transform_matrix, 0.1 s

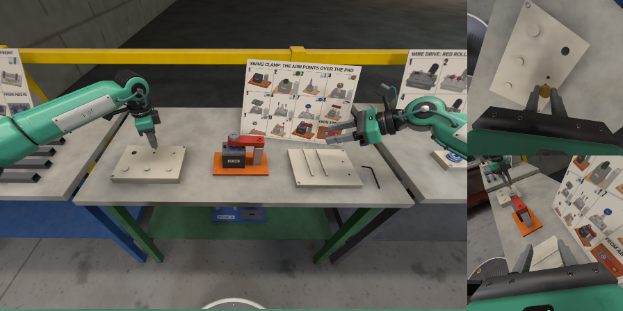R 605 -304 982, 35 74 -58, 90 -43 0, 52. L 652 285 907, -1 0 -100, 94 34 0, 23. Base. Head 0 46. Camera 136 0 1374, 69 0 -72, 0 -100 0
right matrix: 0.246 0.905 0.348 0.605 0.526 -0.426 0.736 -0.304 0.814 0.003 -0.581 0.982; gripper: 0.052
left matrix: -0.345 0.939 -0.005 0.652 0.939 0.345 0.000 0.285 0.002 -0.005 -1.000 0.907; gripper: 0.023
base: 0.000 0.000 0.000
head: 0.000 0.802

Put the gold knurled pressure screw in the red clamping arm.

right matrix: 0.246 0.905 0.348 0.605 0.525 -0.426 0.736 -0.305 0.815 0.002 -0.580 0.981
left matrix: -0.312 0.950 -0.006 0.649 0.950 0.312 0.001 0.243 0.003 -0.006 -1.000 0.941; gripper: 0.000
